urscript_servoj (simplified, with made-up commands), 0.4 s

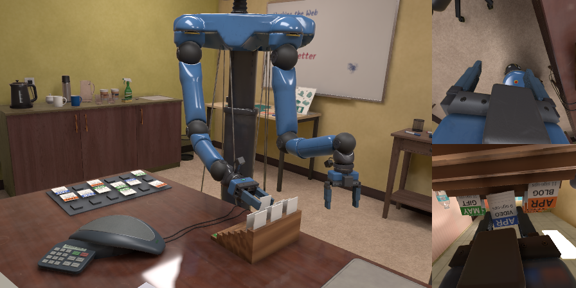R joints -35 20 62 76 -21 94, 586 234 138, 55 81 -21, -83 54 -11, 53. L joints 42 6 104 0 -104 -20, 384 489 88, 8 7 -99, 38 -93 -4, 94. Torso joints 678. Base. Camera 1621 357 598, -93 -26 -25, -28 96 3
right: servoj([-0.6123, 0.3490, 1.0891, 1.3261, -0.3626, 1.6456])
right: rq_move(111)
left: servoj([0.7325, 0.1057, 1.8156, -0.0025, -1.8177, -0.3481])
left: rq_move(0)
set_torso([0.678])
set_base([0.000, 0.000, 0.0000])

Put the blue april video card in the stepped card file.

right: servoj([-0.6114, 0.3565, 1.0441, 1.4237, -0.3561, 1.5407])
right: rq_move(124)
set_base([0.000, 0.000, -0.0002])
